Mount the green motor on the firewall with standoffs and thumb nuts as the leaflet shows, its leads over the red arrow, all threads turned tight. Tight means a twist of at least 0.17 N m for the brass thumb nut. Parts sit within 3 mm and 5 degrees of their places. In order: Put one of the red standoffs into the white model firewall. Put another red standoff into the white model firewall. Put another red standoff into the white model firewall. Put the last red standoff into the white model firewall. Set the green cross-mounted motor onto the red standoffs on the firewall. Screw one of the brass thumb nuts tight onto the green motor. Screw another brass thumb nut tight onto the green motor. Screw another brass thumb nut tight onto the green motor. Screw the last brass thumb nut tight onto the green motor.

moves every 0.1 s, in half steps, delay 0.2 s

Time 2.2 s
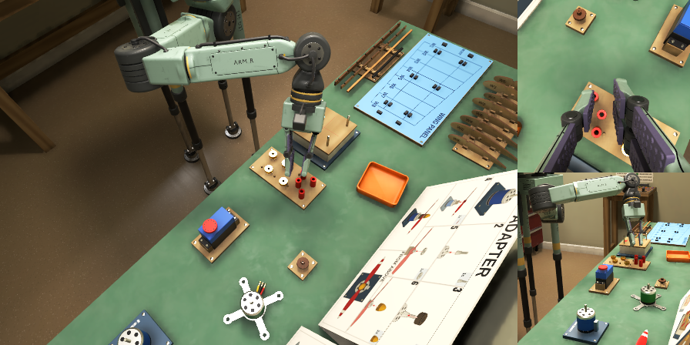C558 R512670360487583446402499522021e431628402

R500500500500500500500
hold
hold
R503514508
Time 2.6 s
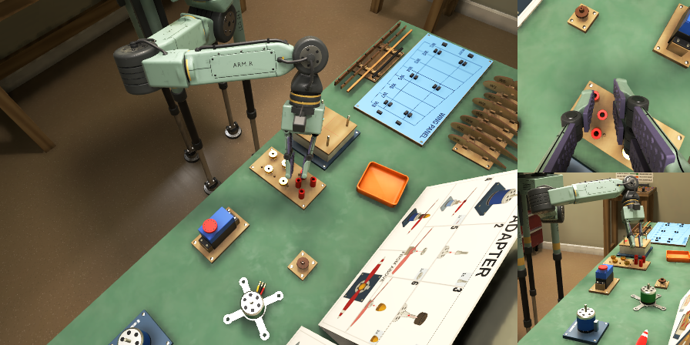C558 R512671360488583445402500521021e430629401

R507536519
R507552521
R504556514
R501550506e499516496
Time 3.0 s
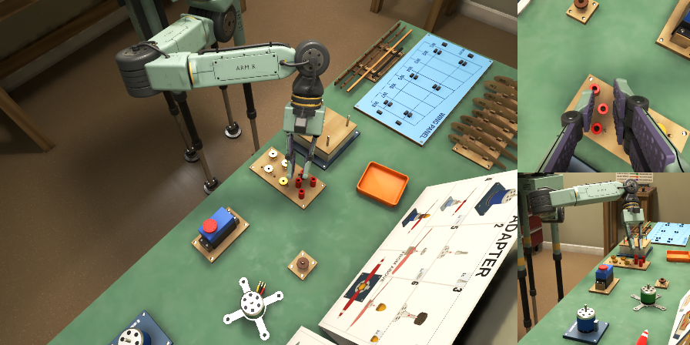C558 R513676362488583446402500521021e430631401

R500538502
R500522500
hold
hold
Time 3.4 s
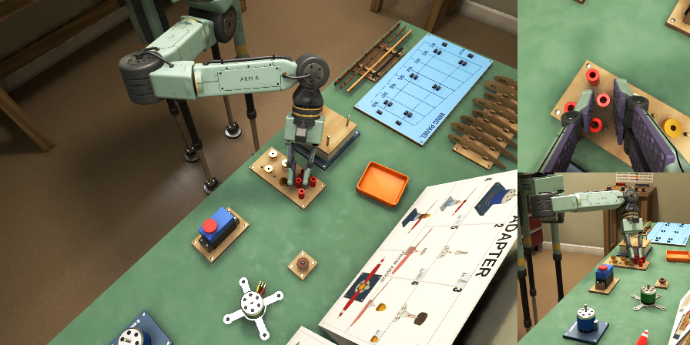C558 R513685363488583445402500521021e430634400

R500500500500500500490
R500500500
hold
hold
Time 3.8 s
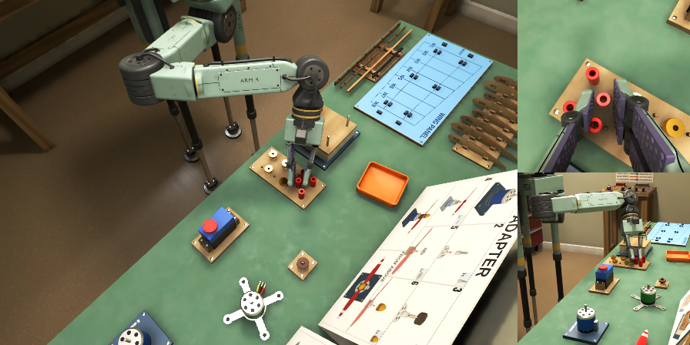C558 R513686364488583445402500521021e430635399

hold
R500482500
R500454500
R500426500500492500500
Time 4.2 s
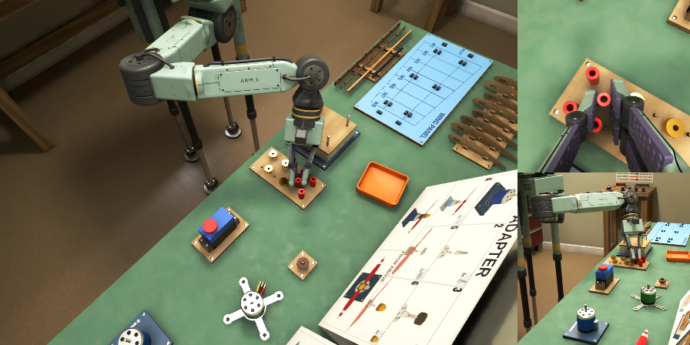C558 R513686364488583446402500521014e430635399

R502408500500482500500
R509408511500472500500e482464518
R520422526500468500500
R539450547500466500500
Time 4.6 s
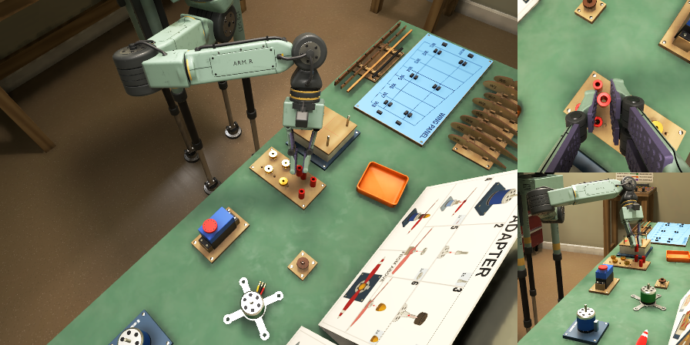C558 R514669364493583445401500512014e429630401

R553478568500466500500
R561498577500466500500e527494494
R561504579500470500500
R547510562500476500500
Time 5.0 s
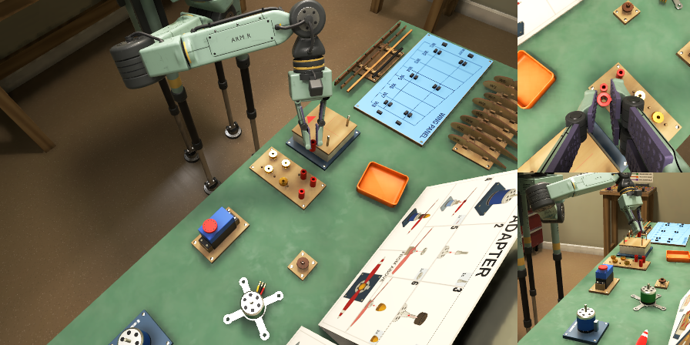C558 R523660375507583444401500488014e429626403

R527520537502486500500
R512522515502492500500
R504512503
hold
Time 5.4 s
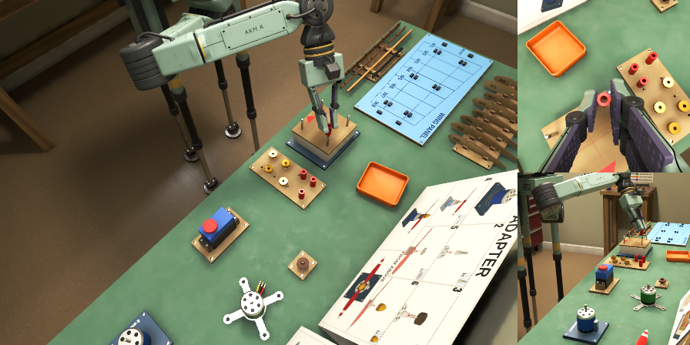C558 R531663386514583446404500474014e434626401

hold
hold
R500506498
R500514498
R500520500
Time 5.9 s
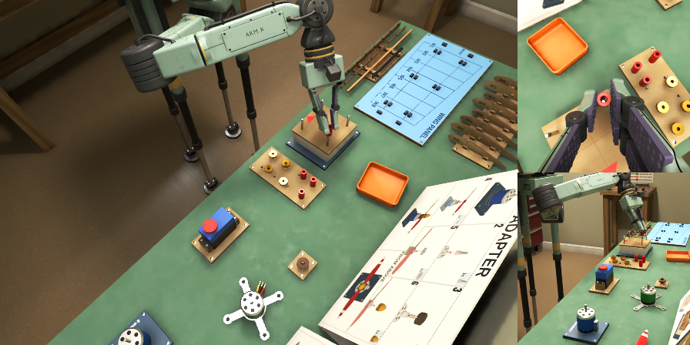C558 R531664386515583447404500472014e435627401

R500522500
R500532500
R500540500e497512496
R500536500
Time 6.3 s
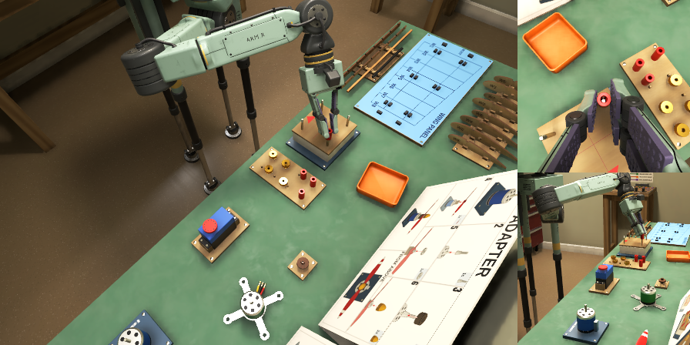C558 R531668386515583446404500472014e434629400

R500526500
hold
R500504500
hold
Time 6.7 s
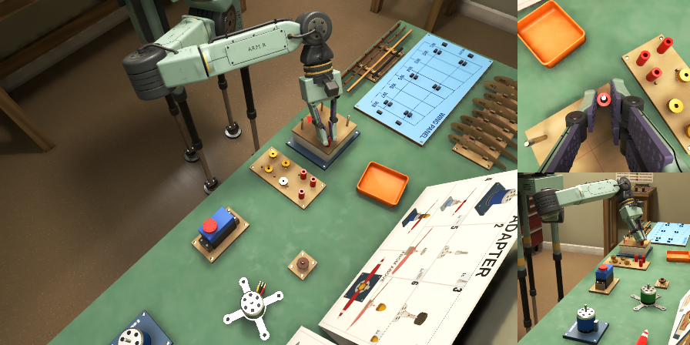C558 R532675386515583446404500472014e434631399

hold
R500500500500500500512
hold
hold
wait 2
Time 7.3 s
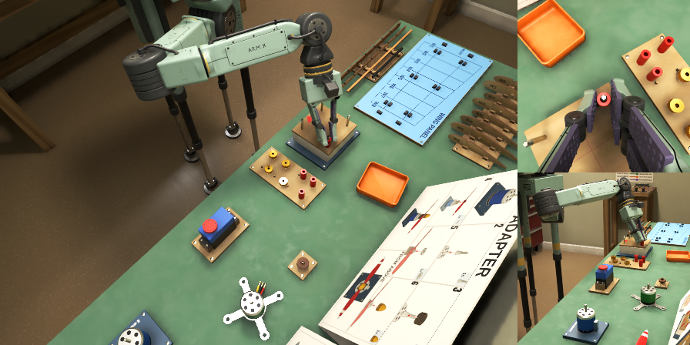C558 R532675386515583446404500472016e434632399

hold
R500486500
R500458500
R491442489500496500500
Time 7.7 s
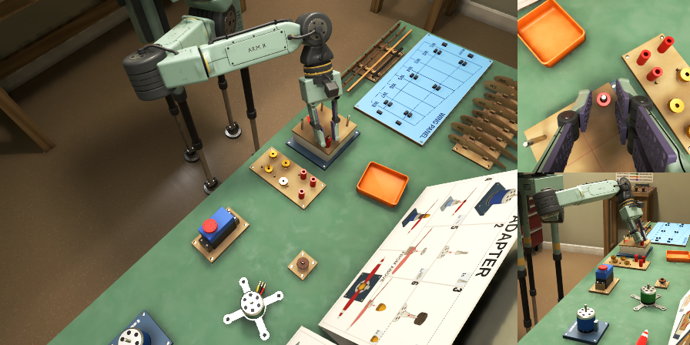C558 R532675386515583446404500472026e434632399

R474442471500486500500
R453460450500480500500e430516517
R439484435500480500500e416530521
R439516435502480500500e418550519
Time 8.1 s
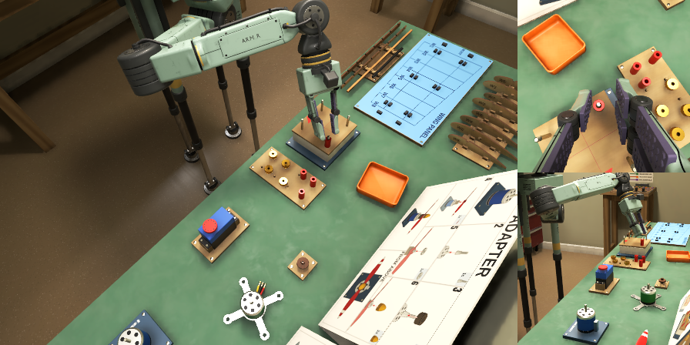C558 R529666383517583447405500468026e431630401

R451550446502478500500e429564515
R469564466500480500500
R486562486498486500500
R496542499498492500500
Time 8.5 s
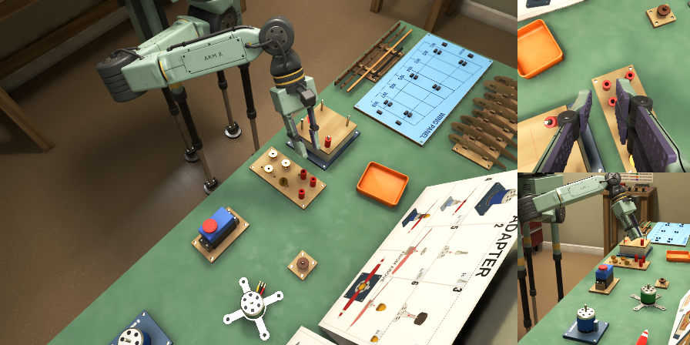C558 R517668371525584452411500454026e414639405

R500520502
hold
hold
hold
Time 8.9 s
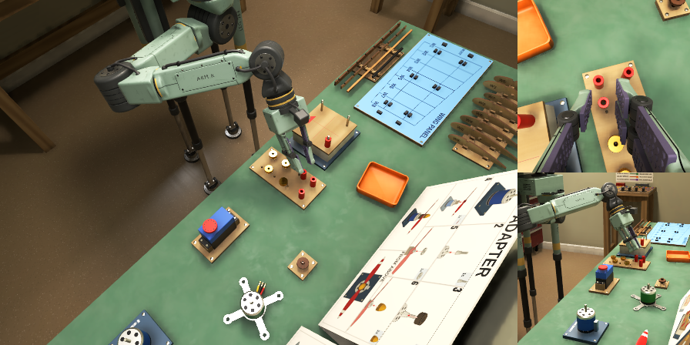C558 R515677369529583453415500448026e410647406

R500522500
R500542500
R500544498
R500534498
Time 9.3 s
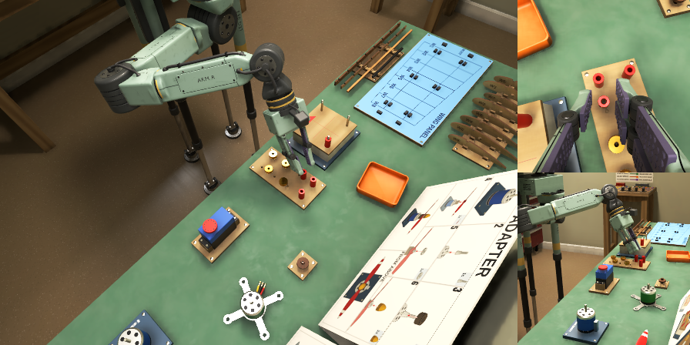C558 R515680370529583453415500448026e410647406

R500518500
R500506502502500500500
hold
R500500500500500500485
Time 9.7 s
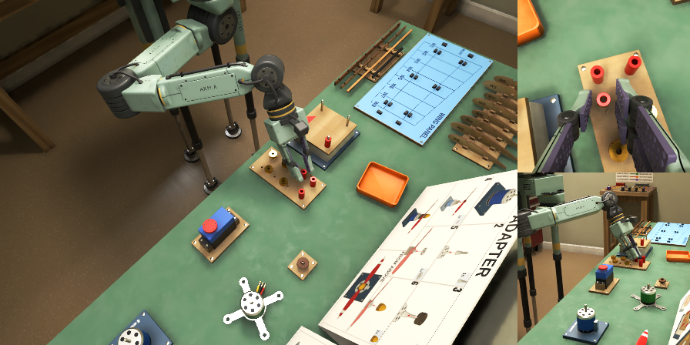C558 R516686369529583453415500448026e409652406

hold
hold
hold
hold
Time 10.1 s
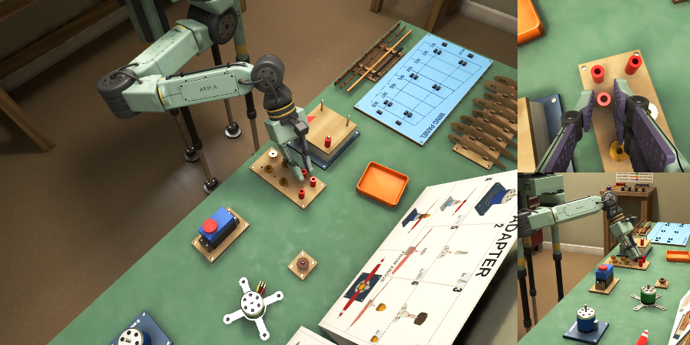C558 R516686369529583453415500448021e409652406

hold
R500494500
R500470500
R500442500e504466501
R500418500500492500500e503454506
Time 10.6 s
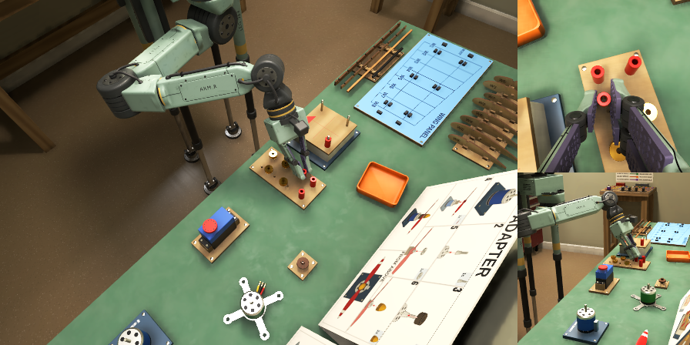C558 R516685369529583453415500448014e409651406

R504404503500484500500
R519412522500478500500
R538428541500476500500
R556460561500476500500
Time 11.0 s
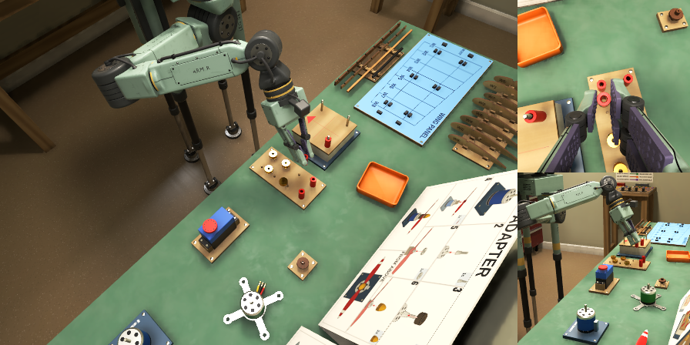C558 R516668370532583455419500442014e410644406

R568488574500476500500e546482482
R573502581500478500500e550486479
R571504581500478500500e556484481
R569502578502478500500e556484483
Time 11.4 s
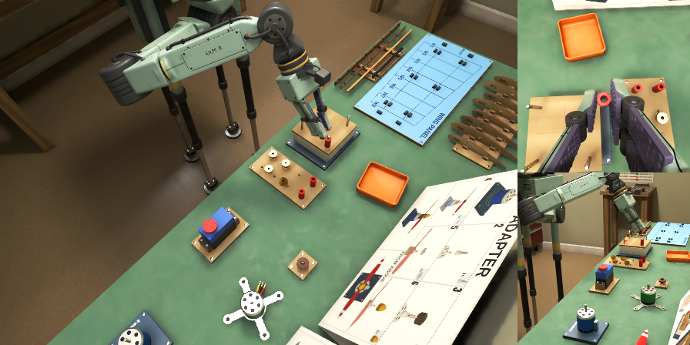C558 R528661383539584461430500429014e418639404

R564504570502480500500
R545514551502486498500
R524522527500494498500
R508518511
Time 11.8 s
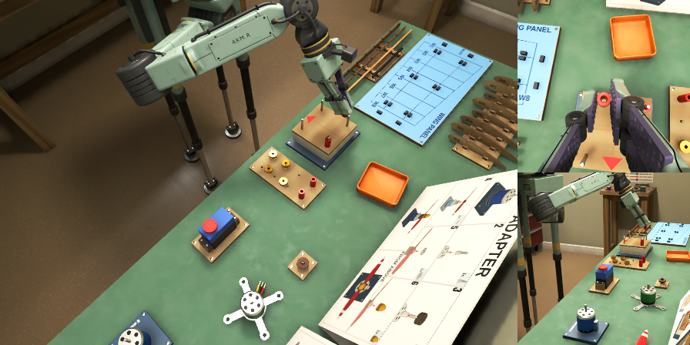C558 R542661398544584468441500419014e430635400

R502506502500498500500
hold
hold
R502506500
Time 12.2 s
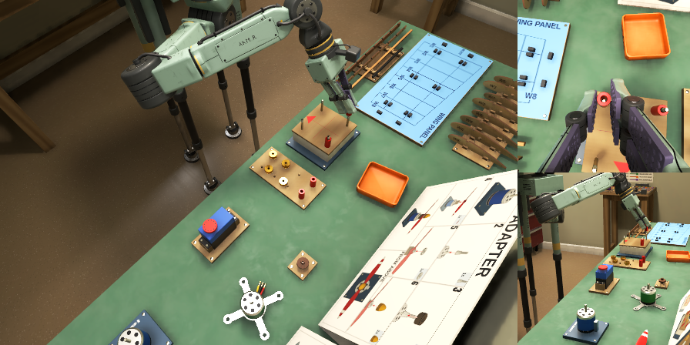C558 R544664400545583469443500418014e432637398

R502514498
R502518498
R500522500
R500532500
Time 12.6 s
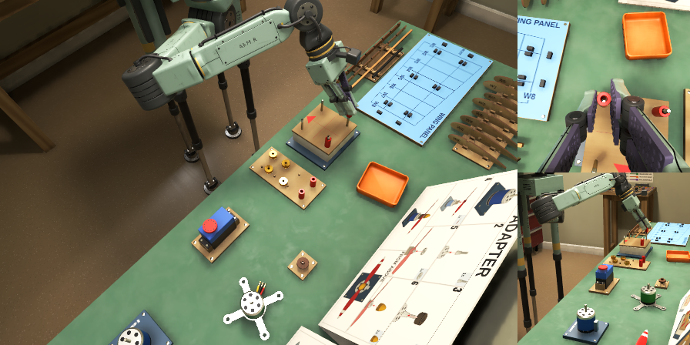C558 R545666400545584469443500418014e432638398

R500540500
R500538500e496514499
R500526500e494504501
R498514500e498504500
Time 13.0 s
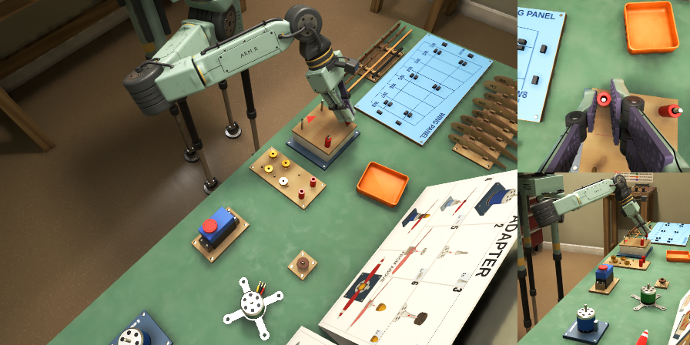C558 R545672400545584469443500418015e432641397

hold
R500500500
hold
R500500500500500500511
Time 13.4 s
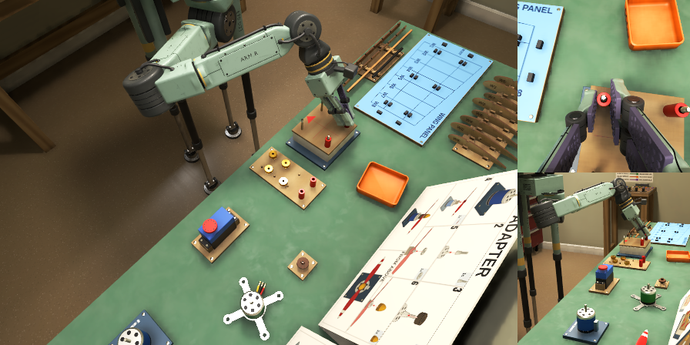C558 R545676400545583468443500418014e431642397

hold
hold
hold
hold
hold
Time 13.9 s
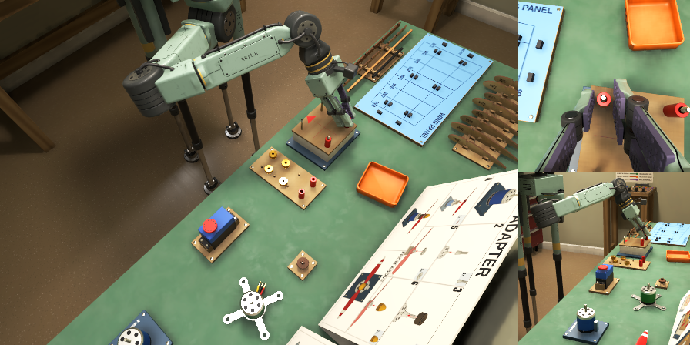C558 R545676400545583468443500418021e431642397

R500496500
R500474500
R497450496500502500500
R487440479500510500500
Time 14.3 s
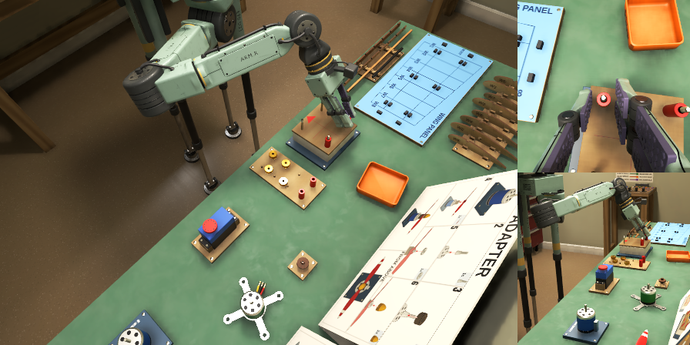C558 R545675400545584469443500418026e431642397

R476446459500516500500
R461468436500518500500e468486514
R451490422500518500500e456498516
R444500413500520500500
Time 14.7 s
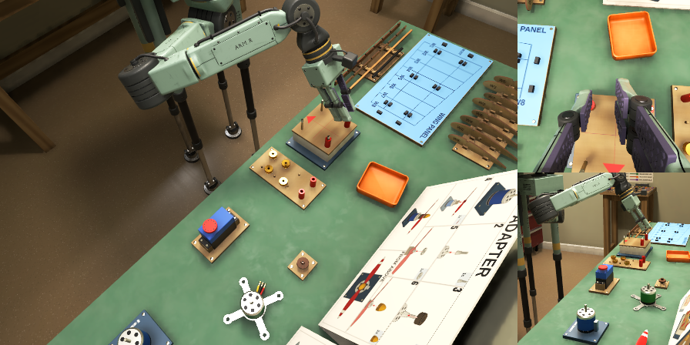C558 R541663394543583465436500423026e430637399

R444502413500520500500
R446504414498518500500
R449512416498518500500e467512512
R457536431500522500500e473514510
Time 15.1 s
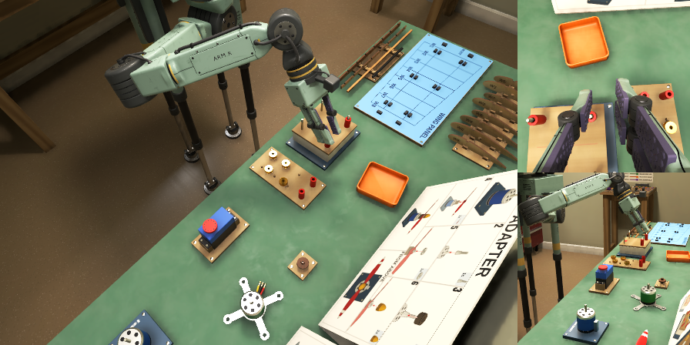C558 R529663377538584460426501432026e421639402

R469558452500522500500e482520504
R485564476498518500500
R495554493498512500500
R500528500
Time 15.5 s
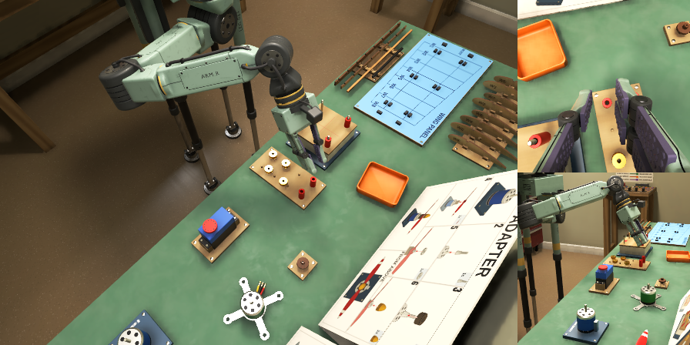C558 R521672364531584455417501444026e416643404

R500510500
hold
hold
R500522502
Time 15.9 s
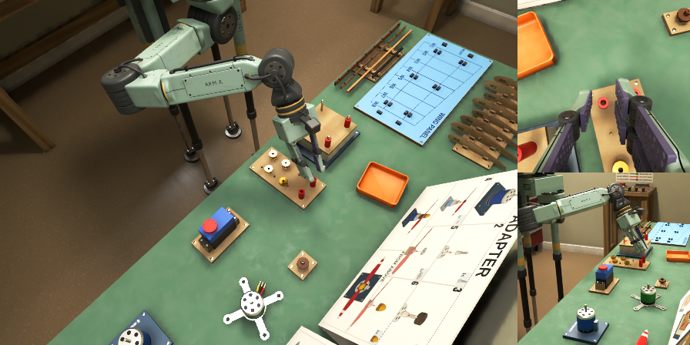C558 R521677364530583453415500447026e415646403

R500542502
R500546500
R500534500
R500518500
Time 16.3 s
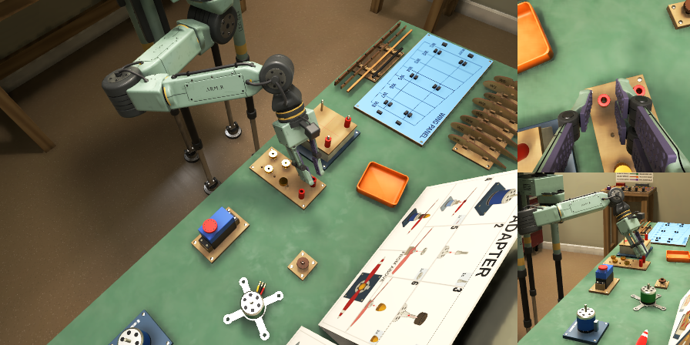C558 R521683364530583453416500447026e415648403

hold
hold
R500500500500500500486
hold
hold
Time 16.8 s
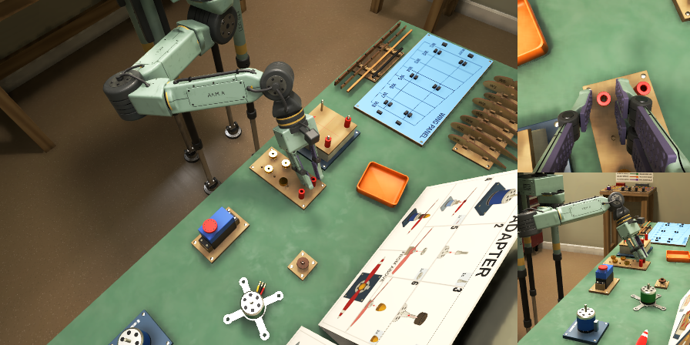C558 R521686364530583453416500446026e414651403

hold
hold
hold
R500494500
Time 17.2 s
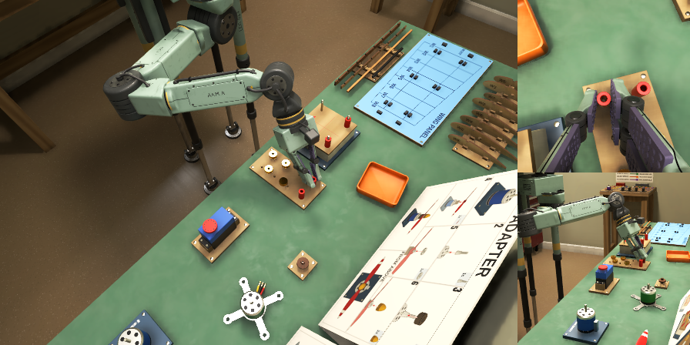C558 R521686364530583453416500447014e414651403

R500468500
R500436500e503460504
R498408502500496500500
R499398508500490500500
R495414539500486500500
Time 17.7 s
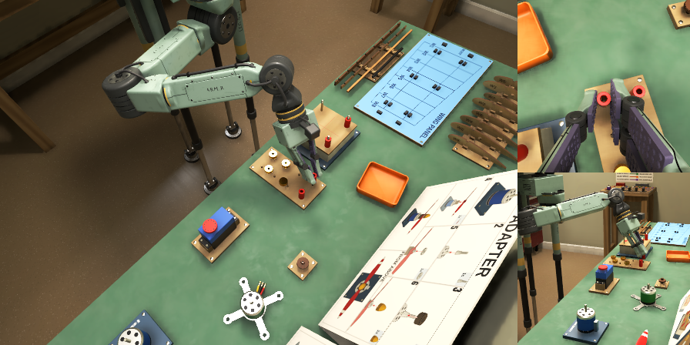C558 R521680364530583453416500446014e415647403

R489440572500486500500
R484472595500488500500e472486518
R482494607500488500500e470490520
R480504612502488502500e472498516
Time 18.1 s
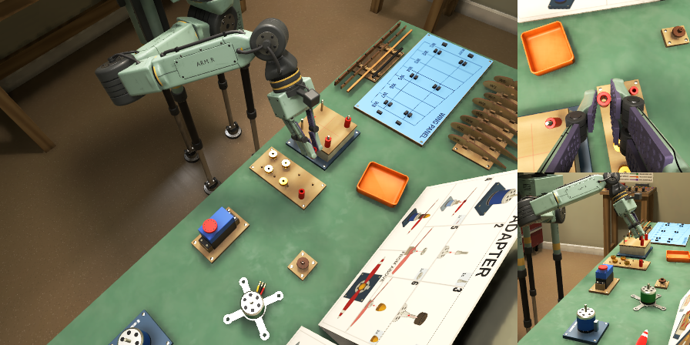C558 R520662371534583456420500440014e414640405

R482508607502488502500e479500513
R488518578502492500500e485504508
R494526543502494500500
R498520518
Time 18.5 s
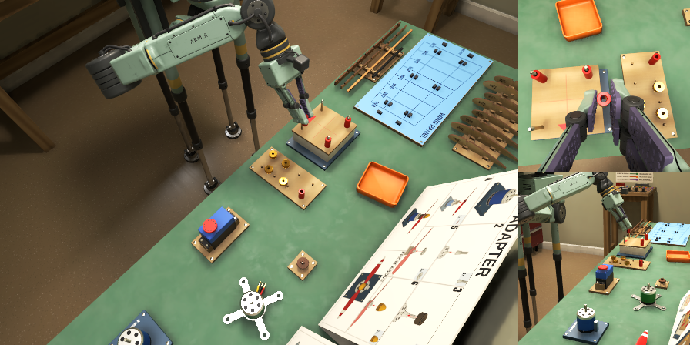C558 R516661394537583459426500433014e408638409

R499508506
hold
hold
R500508498
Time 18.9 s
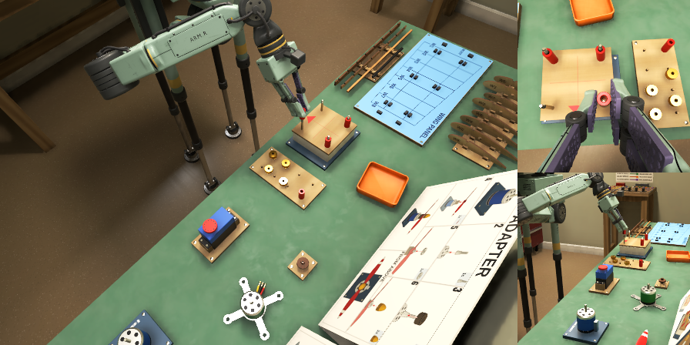C558 R516664400539583460427500431014e407640409

R500514498
R500520500
R500524500
R500532500
